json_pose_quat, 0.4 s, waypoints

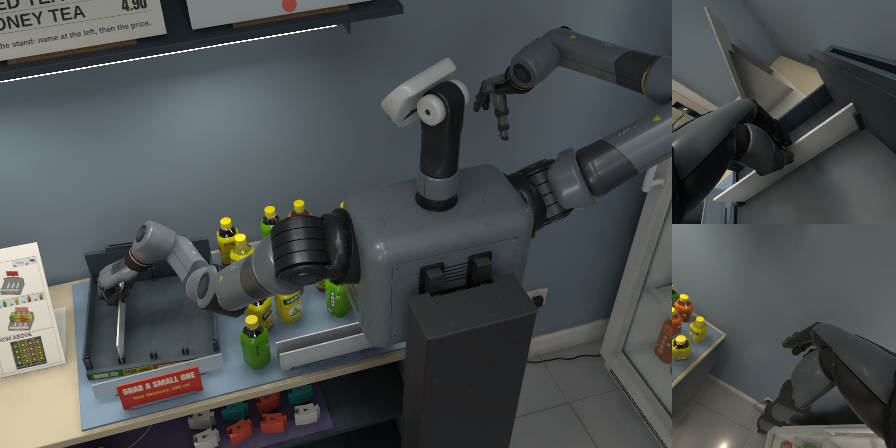R 440 -299 497, 0 0 -100, 100 -1 0, 96, tips 17 -13 122, 29 106 123, 6 107 125, -18 107 121. L 575 582 85, 0 7 -100, -12 -99 -7, 0, tips 17 -39 123, 24 -54 125, 6 -54 124, -14 -43 57. Camera -858 415 1476, 73 -20 -66, -28 -96 -3
{"right": {"position": [0.440, -0.299, 0.497], "rotation": [0.002, 0.709, 0.705, 0.001], "gripper": 0.096, "thumb": [0.017, -0.013, 0.122], "index": [0.029, 0.106, 0.123], "middle": [0.006, 0.107, 0.125], "ring": [-0.018, 0.107, 0.121]}, "left": {"position": [0.575, 0.582, 0.085], "rotation": [0.034, -0.998, 0.061, 0.001], "gripper": 0.000, "thumb": [0.017, -0.039, 0.123], "index": [0.024, -0.054, 0.125], "middle": [0.006, -0.054, 0.124], "ring": [-0.014, -0.043, 0.057]}}

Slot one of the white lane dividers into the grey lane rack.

{"left": {"position": [0.576, 0.583, 0.081], "rotation": [0.034, -0.998, 0.060, 0.001], "thumb": [0.020, -0.061, 0.114], "index": [0.023, -0.040, 0.119], "middle": [0.006, -0.045, 0.119], "ring": [-0.013, -0.042, 0.057]}}
